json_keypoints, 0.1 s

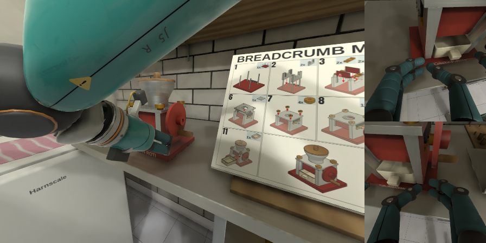R 450 178 51, 82 -2 -57, -1 -100 2, 13, tips 0 -15 145, 12 15 146, -12 15 146. L 469 324 49, 74 -32 -59, -40 -92 0, 3, tips 0 10 144, 12 -9 146, -12 -9 146. Base. Head 18 14. Camera 197 29 187, 92 30 -24, 31 -95 0
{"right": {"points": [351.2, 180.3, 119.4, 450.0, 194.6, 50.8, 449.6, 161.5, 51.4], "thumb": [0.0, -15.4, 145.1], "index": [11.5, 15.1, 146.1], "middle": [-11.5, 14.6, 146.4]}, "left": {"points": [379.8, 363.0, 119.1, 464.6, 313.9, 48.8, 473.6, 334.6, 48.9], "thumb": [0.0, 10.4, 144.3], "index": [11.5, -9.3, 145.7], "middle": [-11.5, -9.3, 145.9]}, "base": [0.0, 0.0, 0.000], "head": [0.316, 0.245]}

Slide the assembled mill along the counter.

{"right": {"points": [351.2, 180.3, 119.4, 450.0, 191.0, 50.9, 449.7, 165.1, 51.3], "thumb": [0.0, -11.5, 145.5], "index": [11.5, 12.7, 146.4], "middle": [-11.5, 12.1, 146.6]}, "left": {"points": [379.8, 363.0, 119.1, 464.1, 312.8, 48.8, 474.1, 335.7, 48.9], "thumb": [0.0, 12.0, 145.4], "index": [11.5, -10.8, 146.9], "middle": [-11.5, -10.3, 146.9]}, "base": [-0.1, 0.1, 0.000]}
